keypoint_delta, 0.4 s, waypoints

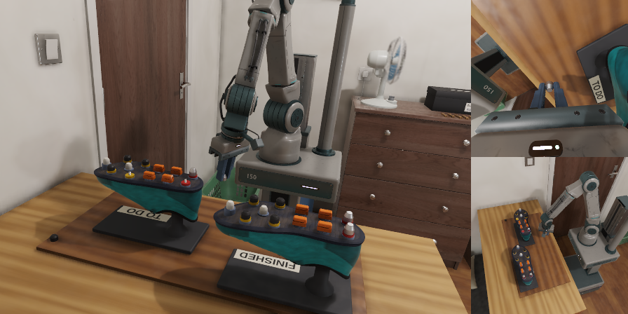R -10 384 862, -15 98 14, -66 0 -75, 17. Base. Camera 1334, 2 36 93, 100 -6 0

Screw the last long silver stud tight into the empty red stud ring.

R478413446463501458514501473 B500500500
